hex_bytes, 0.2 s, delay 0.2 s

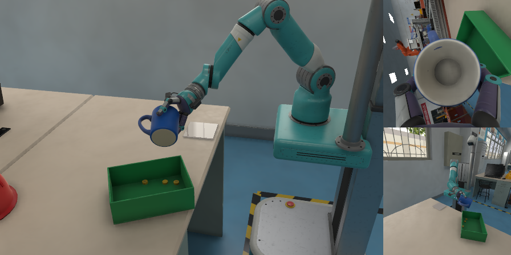R -90 477 868, -61 32 -73, 23 95 22, 69, tips 0 -42 122, 10 41 123, -10 42 123. Camera 1429, -2 49 87, 100 3 0

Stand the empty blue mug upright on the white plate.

86D8D66C074383F65A7CB800800800800800800800800800
